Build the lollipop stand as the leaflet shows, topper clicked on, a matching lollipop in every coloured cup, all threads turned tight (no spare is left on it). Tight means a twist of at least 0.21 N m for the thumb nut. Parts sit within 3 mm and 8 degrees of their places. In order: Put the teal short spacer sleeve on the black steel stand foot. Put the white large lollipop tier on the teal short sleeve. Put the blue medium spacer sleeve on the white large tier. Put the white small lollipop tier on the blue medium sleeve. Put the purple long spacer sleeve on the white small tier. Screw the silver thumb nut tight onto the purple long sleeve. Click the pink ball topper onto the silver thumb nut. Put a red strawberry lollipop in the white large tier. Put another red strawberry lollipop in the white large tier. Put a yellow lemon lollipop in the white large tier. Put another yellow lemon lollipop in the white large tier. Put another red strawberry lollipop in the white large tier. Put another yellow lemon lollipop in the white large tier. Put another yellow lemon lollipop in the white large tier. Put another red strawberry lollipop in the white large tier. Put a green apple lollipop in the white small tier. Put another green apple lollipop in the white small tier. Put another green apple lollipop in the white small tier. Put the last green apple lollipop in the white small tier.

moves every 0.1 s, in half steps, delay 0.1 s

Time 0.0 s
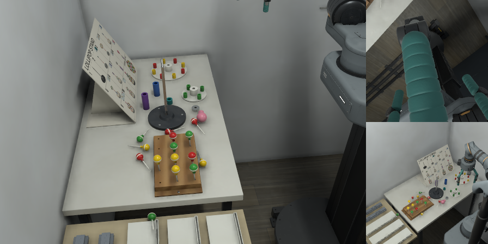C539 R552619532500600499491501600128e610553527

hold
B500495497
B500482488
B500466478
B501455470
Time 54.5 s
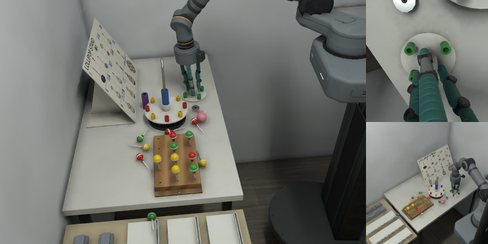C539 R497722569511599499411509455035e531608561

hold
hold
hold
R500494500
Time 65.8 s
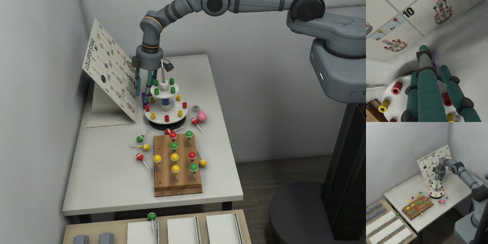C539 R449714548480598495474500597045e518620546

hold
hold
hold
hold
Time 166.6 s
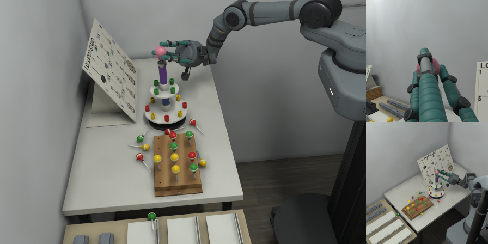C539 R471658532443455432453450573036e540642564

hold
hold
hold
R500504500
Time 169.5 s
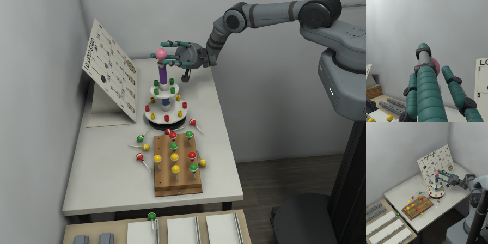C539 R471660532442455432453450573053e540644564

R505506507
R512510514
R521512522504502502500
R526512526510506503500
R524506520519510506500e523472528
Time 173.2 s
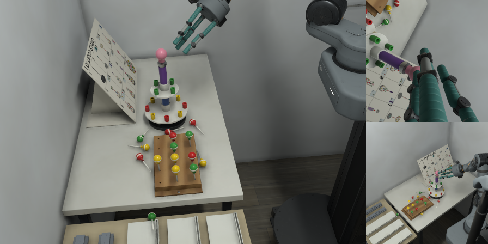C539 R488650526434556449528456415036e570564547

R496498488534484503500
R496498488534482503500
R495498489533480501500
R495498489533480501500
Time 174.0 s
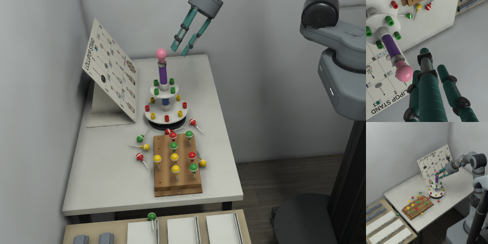C539 R486650521445576466554501416036e572558533

R495502486530476498500
R495506479529476496500
R496510473528476495500
R496516466530474494500
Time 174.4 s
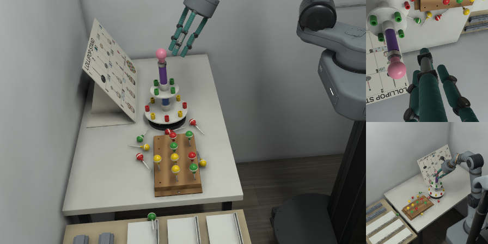C539 R485650518452584474568517429036e570557526

R495520462530474494500
R495526455527474493500
R496530449526472491500
R497532448526472491500
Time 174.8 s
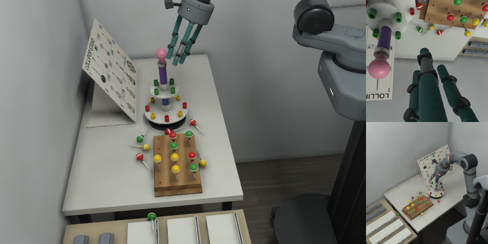C539 R484655509460590484581527448036e564558517

R496532446526472491500
R496530446525472490500
R496530446523472488500
R496532446523472488500
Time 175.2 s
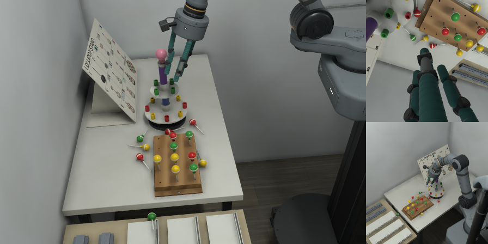C539 R484661498469595494592528472036e556560506

R497532448522472487500
R497530448521472488500
R496530446520470486500
R497530448520470486500
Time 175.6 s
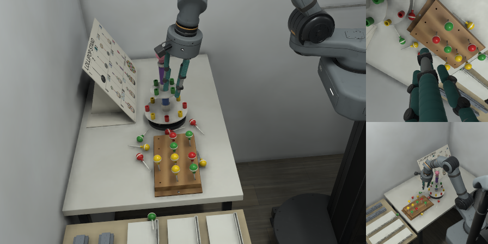C539 R483668487479598504598521497036e547564494

R497530451517472486500
R497526458514476488500
R498520467512482489500
R498512477507488493500
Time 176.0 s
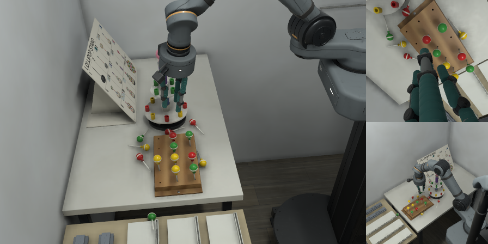C539 R482674476488598513598510519036e539571483

R500506486505492497500
R501504494502496499500
hold
hold
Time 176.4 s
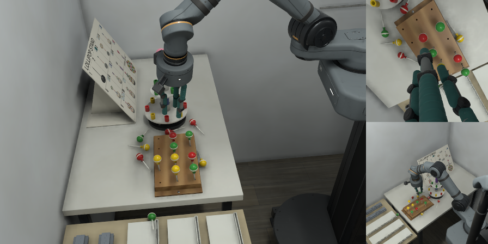C539 R482676473491598516596505526036e536574478

hold
R500504500e499506506
R500516500e499520506
R498534501e500534503
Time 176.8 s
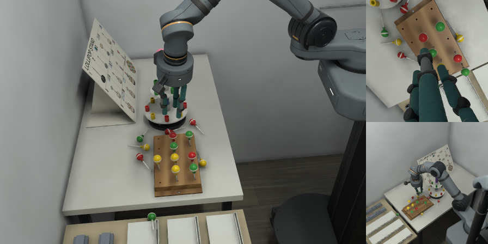C539 R482677473491598516596505526036e536574479

R498548501e497544500
R499552498e497546500
R502548499e499544498
R500542500e500542500
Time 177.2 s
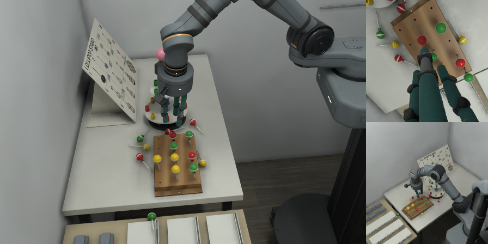C539 R482687473491598516596505526036e536585479

R500532500e504538502
R500516500e504526502
hold
hold
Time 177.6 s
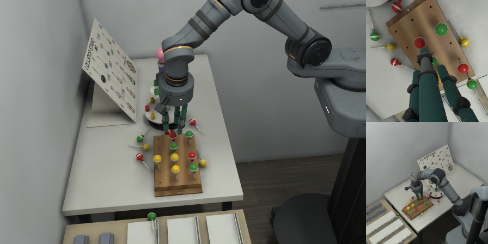C539 R482693473491598516596505526036e536590479

hold
hold
R500506503503500500500
R501508504505500504500
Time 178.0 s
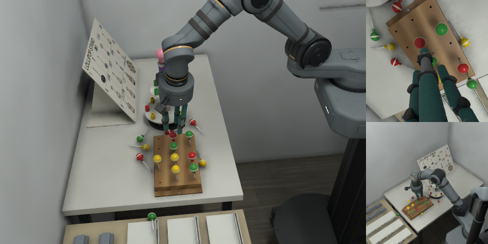C539 R482693473491598516596505526036e536590479

R499514506509500506500
R499518508515500507500
R499522508516500508500
R499520508514500510500
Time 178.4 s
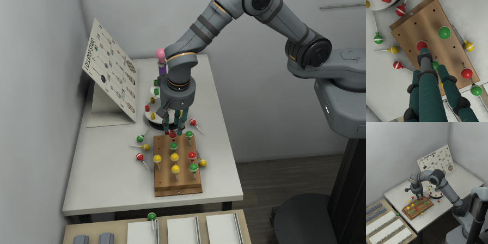C539 R482695474487597523596507526036e536591477

R499512506510500507500
R498508504508500504500
R498504501
hold
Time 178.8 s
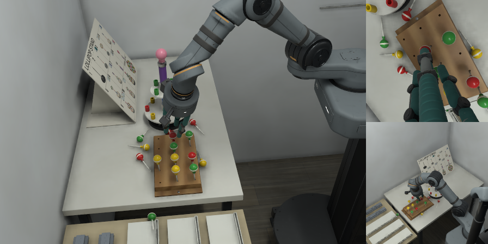C539 R482698476483594530596509527036e536593473

hold
hold
hold
R499492496500502500540
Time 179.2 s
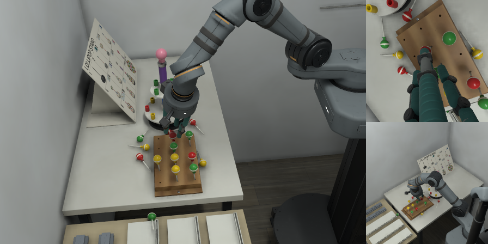C539 R482699476482593531596509527036e536593473

R499478491500506500540
R497456482499512498540
R497440475498518497540
R495424469496524498500
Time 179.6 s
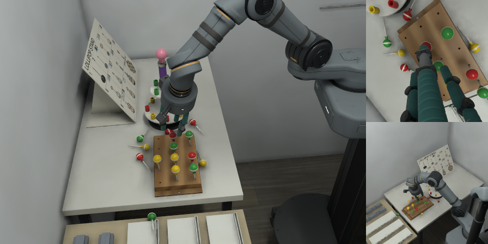C539 R481692473485594531597509521051e537592472

R496418466496526498500
R498426470499522498500
R497442475500518497500
R498460484500514497500
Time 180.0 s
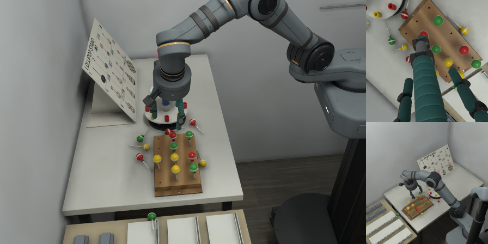C539 R481676466491595531600508504080e538590469

R499478491
R500490497500504500500
hold
hold
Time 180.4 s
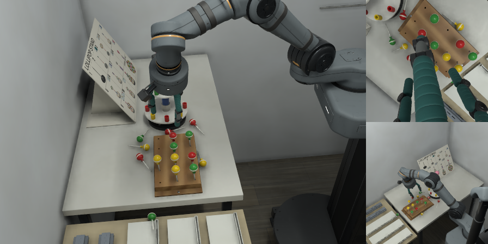C539 R481671464494595531600507499080e537592467

hold
R498510504502496499460
R500522510501492502460
R504542519501488502460
R507560527501482502464
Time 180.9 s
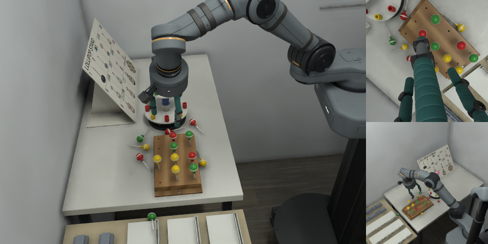C539 R480674465493595531600507501072e537591467

R507576534501476502500
R507582537502474503500
R506574533502478503500
R506558525501482502500
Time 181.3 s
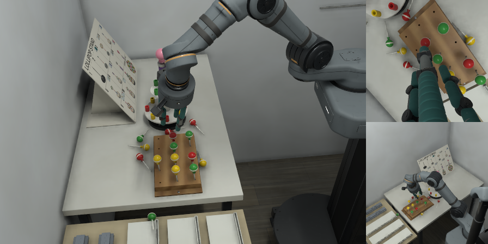C539 R482689472486594532598508517038e538591471

R504540517500488500500
R503524510500492500500
hold
R500502500
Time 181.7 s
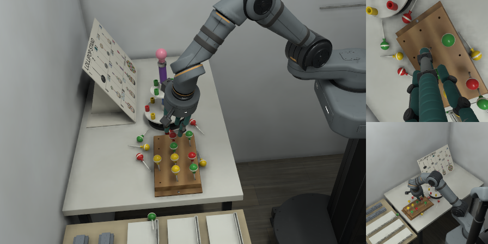C539 R483698477483593531596509527036e536592473

R500500500
hold
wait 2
R498506504
R496516508
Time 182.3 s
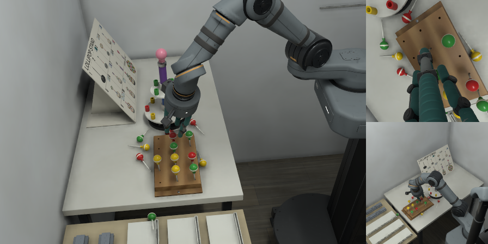C539 R483699477482593531596509527036e536592473

R492530513
R492540516
R490540514
R491532511501500502500
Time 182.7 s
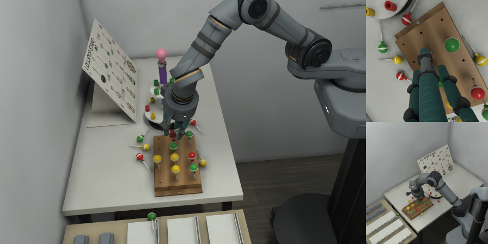C539 R481705479483593531596509527036e533595474

R496522508
R498512504
hold
R500500500
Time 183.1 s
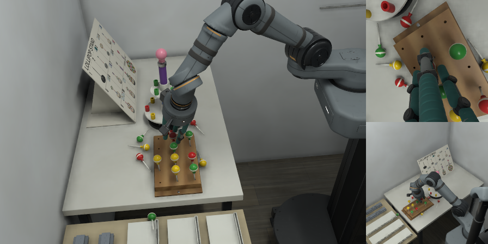C539 R480710481482593532596509527036e531599474

R500500500500500500480
hold
hold
hold
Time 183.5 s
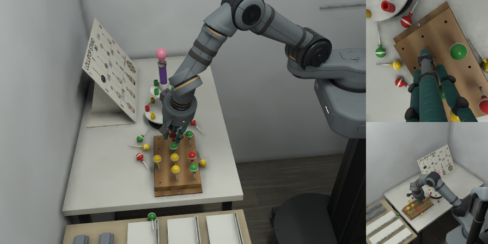C539 R480710481482593532596509527028e530599474

hold
hold
hold
hold
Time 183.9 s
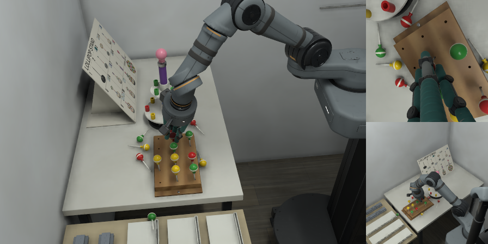C539 R480710481482593532596509527024e530599474

R500490500
R500478500
R501460502500502500500
R501446504500504500500
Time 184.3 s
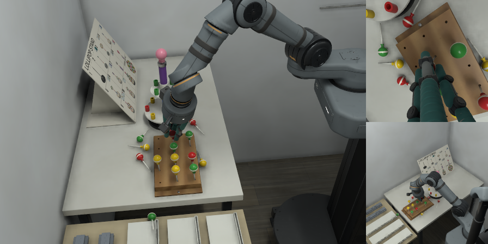C539 R480707481482593532596509527024e531597474

R496444515500514500500
R494454529500524500500
R490468541503532500500
R487478551504536502500
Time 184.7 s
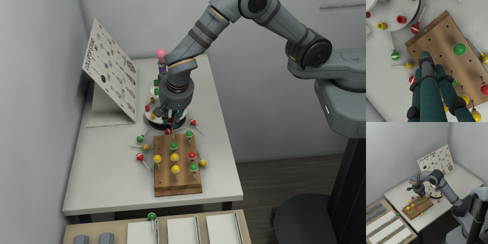C539 R479696485486593533598510515024e534593477

R485484558505538504500
R482490562505538504500
R484496563505538504500
R482498564506536505500
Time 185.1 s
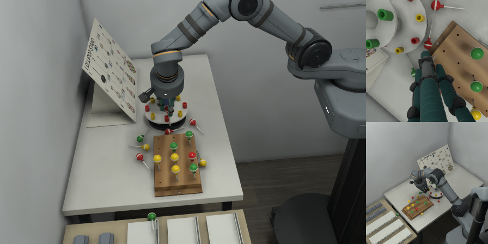C539 R476693497495592539599511487024e530596481

R483500556506528505500
R488500545505522504500
R492500530504516502500
R493500517503510500500
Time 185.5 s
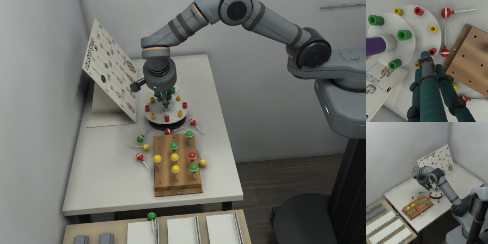C539 R473693509501591542594515468024e525601486

R497500507
R498500501501500502500
R500500500
hold
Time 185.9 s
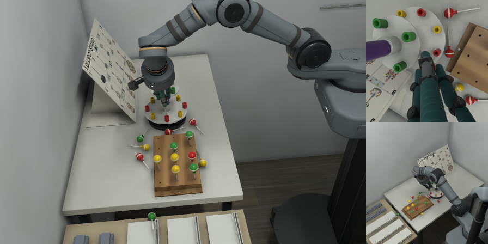C539 R472693510501590543593516465024e524602487

hold
R502504503498500501500
R507508507497500502500
R506510508
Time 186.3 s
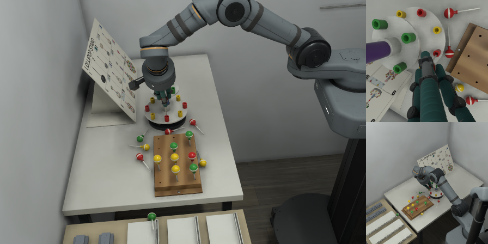C539 R473693511500590543592516465024e524602487

R502510503
R500512500
R499516498
R500520500497500500500
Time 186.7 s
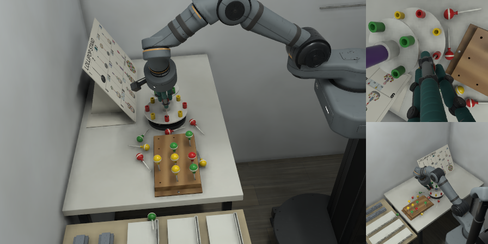C539 R473696511500591542592516465024e525601488

R501522502494500499500
R500518503494500499500
R501514502494500499500
hold
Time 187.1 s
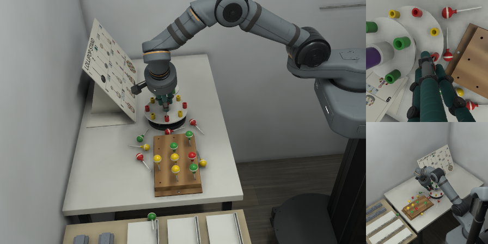C539 R473700512501592539592515465024e524603489

R500504500498500501500
hold
hold
R499504498500500500510
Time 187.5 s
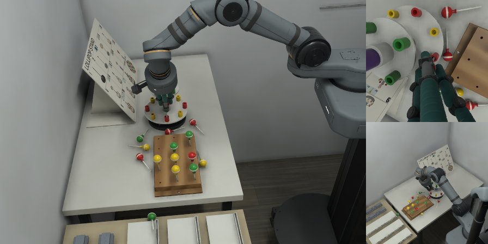C539 R473700512500592538592515464024e524603490

R499504498500500500506
hold
hold
hold
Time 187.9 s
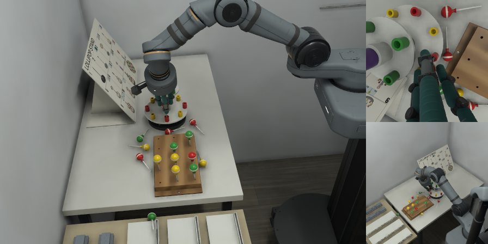C539 R473701511500592538592515464030e523603490

hold
hold
R500494497
R501486494
R501474484
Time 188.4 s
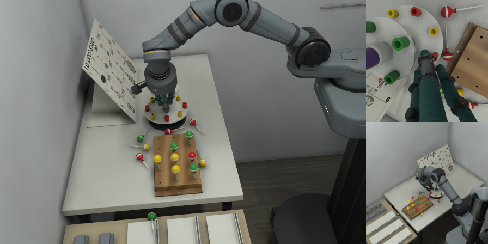C539 R473700511500592538592515464030e524603490

R500464473500504500500
R501460450499510498500
R503464429496516498506
R509474413496520498500
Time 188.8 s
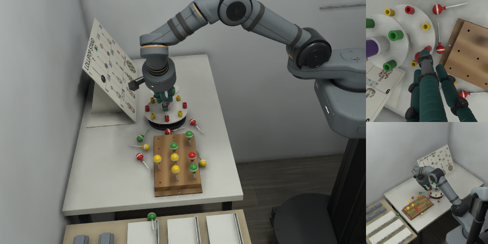C539 R473692503502593537591514460030e525601486

R517486407499522498500
R526498403499522498500
R532506401498522497500
R538514402498522497500
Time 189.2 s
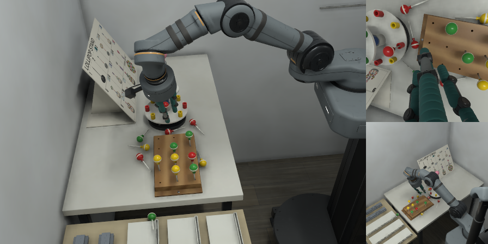C539 R478689483509593535583512446036e525604475

R540522405499520498500
R541526409499518498500
R540528415498514497500
R532526428499510498500
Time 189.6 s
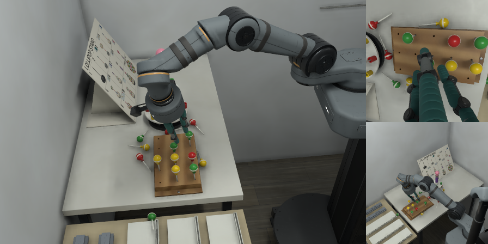C539 R487695461516593532574510434036e526608460

R525520443499508498500
R517514461
R509508479
R503504490498502501500
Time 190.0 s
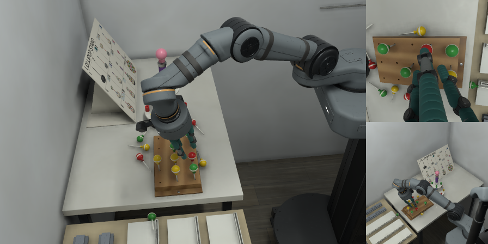C539 R491698452518593531572509431036e527610455

hold
hold
hold
R500490497497500500540
R499476491492500503540
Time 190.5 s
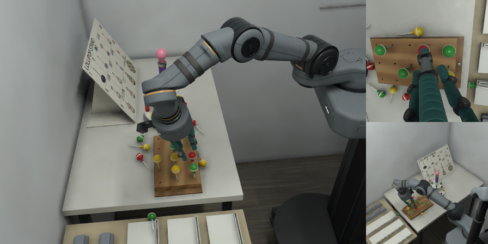C539 R491698451518594531571509430036e527610455

R498452484486498505540
R498432477480498507537
R496416471474498509500
R497410468471498508500
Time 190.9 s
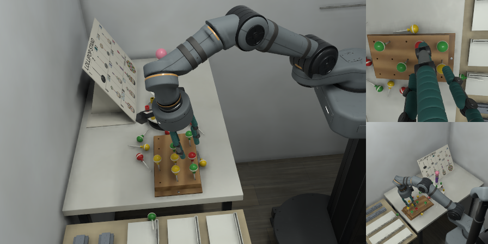C539 R491689448514597522571505430060e531602458

R497418472473500507500
R499436478479500505500
R498458484488500504500
R497474490492500503500
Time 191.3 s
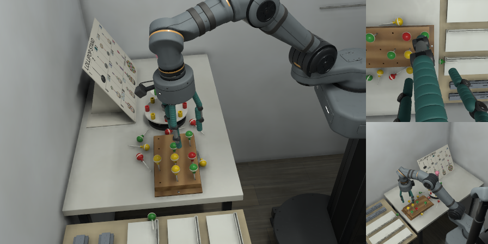C539 R491672442508600503572496431080e537592465

R498488494
hold
hold
hold
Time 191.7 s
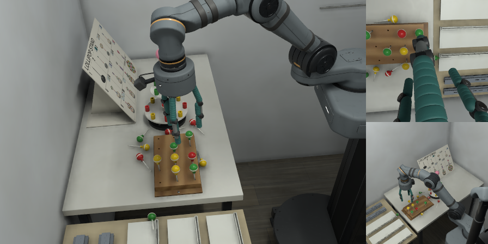C539 R490668440507600500572495431080e538591466

R502510503503500498460
R504526509508500497460
R506550518514500495460
R507570527520500493461
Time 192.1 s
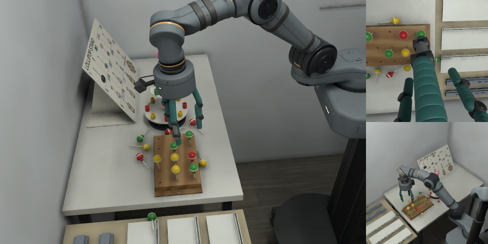C539 R491671441508600502572496431075e537592465

R510586535526500491500e471546479
R511592536527502490500e467554474
R510582535526502491500
R509566526520500493500
